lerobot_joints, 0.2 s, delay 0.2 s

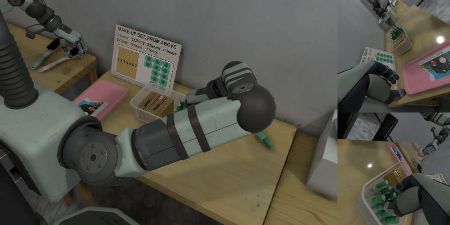R joints 127 47 39 100 29 -48 -126, 453 -194 100, 3 6 -100, -22 97 5, 12, tips 12 22 104, 13 57 106, 5 35 60, -8 34 55. L joints 140 80 59 119 65 -28 -102, 399 282 174, 1 -1 -100, -47 88 -1, 23, tips 12 -22 104, 18 -57 105, 4 -57 106, -11 -57 102. Torso joints 618. Base. Camera -146 -520 795, 57 41 -71, 57 -82 -1
{"right_j1.pos": 126.8, "right_j2.pos": 47.3, "right_j3.pos": 38.9, "right_j4.pos": 100.4, "right_j5.pos": 28.5, "right_j6.pos": -47.7, "right_j7.pos": -126.2, "right_grip.pos": 14, "right_thumb_x.pos": 12.2, "right_thumb_y.pos": 21.6, "right_thumb_z.pos": 104.4, "right_index_x.pos": 12.7, "right_index_y.pos": 57.1, "right_index_z.pos": 105.7, "right_middle_x.pos": 5.0, "right_middle_y.pos": 34.8, "right_middle_z.pos": 60.0, "right_ring_x.pos": -8.2, "right_ring_y.pos": 34.0, "right_ring_z.pos": 55.2, "left_j1.pos": 140.3, "left_j2.pos": 80.1, "left_j3.pos": 59.2, "left_j4.pos": 119.3, "left_j5.pos": 64.7, "left_j6.pos": -28.4, "left_j7.pos": -101.9, "left_grip.pos": 28, "left_thumb_x.pos": 12.2, "left_thumb_y.pos": -21.7, "left_thumb_z.pos": 104.2, "left_index_x.pos": 17.7, "left_index_y.pos": -56.7, "left_index_z.pos": 105.1, "left_middle_x.pos": 3.7, "left_middle_y.pos": -57.0, "left_middle_z.pos": 105.7, "left_ring_x.pos": -10.7, "left_ring_y.pos": -56.8, "left_ring_z.pos": 102.3, "t1.pos": 618.4, "forward.pos": 0.0, "left.pos": 0.0, "turn_left.pos": 0.0}

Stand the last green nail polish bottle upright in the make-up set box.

{"right_j1.pos": 127.9, "right_j2.pos": 61.8, "right_j3.pos": 41.9, "right_j4.pos": 99.7, "right_j5.pos": 31.3, "right_j6.pos": -40.1, "right_j7.pos": -109.3, "right_grip.pos": 14, "right_thumb_x.pos": 12.2, "right_thumb_y.pos": 21.7, "right_thumb_z.pos": 104.4, "right_index_x.pos": 11.9, "right_index_y.pos": 57.3, "right_index_z.pos": 105.7, "right_middle_x.pos": 5.1, "right_middle_y.pos": 35.8, "right_middle_z.pos": 60.8, "right_ring_x.pos": -8.2, "right_ring_y.pos": 33.6, "right_ring_z.pos": 54.8, "left_j1.pos": 140.2, "left_j2.pos": 80.0, "left_j3.pos": 59.2, "left_j4.pos": 119.2, "left_j5.pos": 64.6, "left_j6.pos": -28.5, "left_j7.pos": -102.0, "left_grip.pos": 29, "left_thumb_x.pos": 12.5, "left_thumb_y.pos": -21.0, "left_thumb_z.pos": 104.2, "left_index_x.pos": 17.7, "left_index_y.pos": -56.7, "left_index_z.pos": 105.2, "left_middle_x.pos": 3.7, "left_middle_y.pos": -57.0, "left_middle_z.pos": 105.7, "left_ring_x.pos": -10.7, "left_ring_y.pos": -56.3, "left_ring_z.pos": 102.3, "t1.pos": 618.4, "forward.pos": -0.1, "left.pos": 0.0, "turn_left.pos": 0.0}
